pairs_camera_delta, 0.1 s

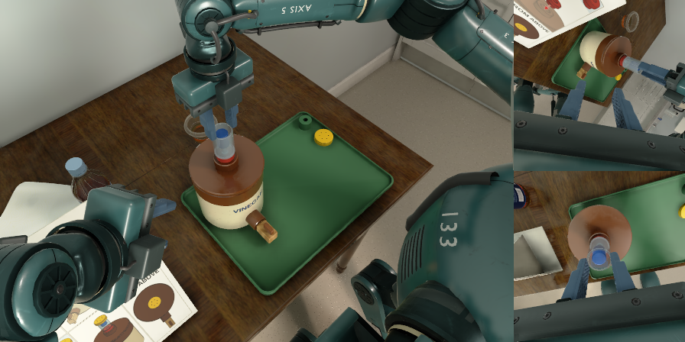R -60 -76 600, 2 57 82, 76 -54 36, 32. L -120 67 448, 21 -7 97, 24 -96 -12, 40. Base. Camera 707, -2 -57 -82

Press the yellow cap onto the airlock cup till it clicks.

R: position x=+8 y=-15 z=-10 | L: position x=+0 y=+0 z=+0
